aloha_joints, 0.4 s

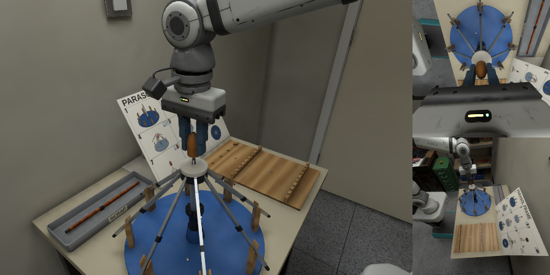R joints -13 8 100 -1 71 -87, 509 97 268, 0 -1 -100, 99 16 0, 25. Torso joints 347. Base. Camera 208 404 537, 57 -65 -50, -75 -66 1
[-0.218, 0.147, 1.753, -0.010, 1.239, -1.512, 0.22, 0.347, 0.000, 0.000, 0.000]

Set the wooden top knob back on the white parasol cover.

[-0.217, 0.151, 1.765, -0.009, 1.222, -1.511, 0.11, 0.347, 0.000, 0.000, 0.000]
